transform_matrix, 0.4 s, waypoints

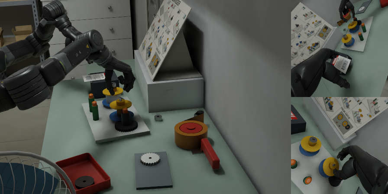R 584 -119 992, 0 -1 -100, 92 38 0, 41, tips 15 19 125, 23 74 125, 6 75 125, -10 40 66, -22 39 59. L 455 197 1019, -1 0 -100, -81 58 0, 96, tips 15 12 123, 21 -106 124, 4 -106 125, -12 -107 122, -28 -105 102. Base. Camera 442 -1449 1537, 16 90 -40, 98 -19 -4
right matrix: -0.385 0.923 0.003 0.584 0.923 0.385 -0.009 -0.119 -0.009 0.000 -1.000 0.992; gripper: 0.041; thumb: 0.015 0.019 0.125; index: 0.023 0.074 0.125; middle: 0.006 0.075 0.125; ring: -0.010 0.040 0.066; little: -0.022 0.039 0.059
left matrix: -0.581 -0.814 -0.005 0.455 -0.814 0.581 0.000 0.197 0.003 0.005 -1.000 1.019; gripper: 0.096; thumb: 0.015 0.012 0.123; index: 0.021 -0.106 0.124; middle: 0.004 -0.106 0.125; ring: -0.012 -0.107 0.122; little: -0.028 -0.105 0.102
base: 0.000 0.000 0.000

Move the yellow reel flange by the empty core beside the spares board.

right matrix: -0.384 0.923 -0.001 0.584 0.923 0.384 -0.001 -0.118 -0.001 -0.001 -1.000 0.968; thumb: 0.015 0.018 0.125; little: -0.021 0.039 0.059
left matrix: -0.581 -0.814 -0.005 0.455 -0.814 0.581 0.000 0.197 0.003 0.004 -1.000 1.018; thumb: 0.015 0.011 0.123; index: 0.021 -0.106 0.125; little: -0.028 -0.105 0.103
